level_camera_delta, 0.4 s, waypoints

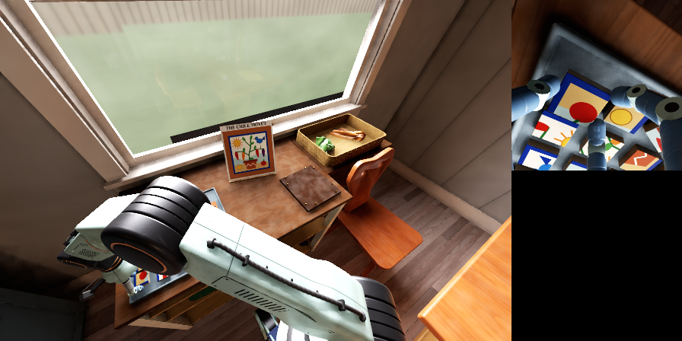R -405 675 152, 0 100 0, -47 0 88, 45, tips 0 -45 147, 19 12 146, -20 12 146. Base. Camera 717, 0 72 69, 100 0 0

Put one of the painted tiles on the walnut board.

R632486565499468500485t500505499i500497499m500497499 B500500500
